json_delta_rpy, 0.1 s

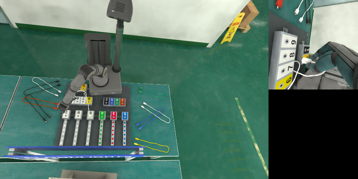R 212 -219 130, -28 56 -78, -88 -47 -2, 2, tips 14 29 104, 13 50 105, 6 37 53. Base. Camera 794 22 1366, -44 20 -88, 14 98 15

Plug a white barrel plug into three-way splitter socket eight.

{"arm": {"position": {"x": -0.1, "y": -0.5, "z": -11.4}, "rotation": {"roll": 0.6, "pitch": 0.0, "yaw": 0.0}, "grip": 0.00}}
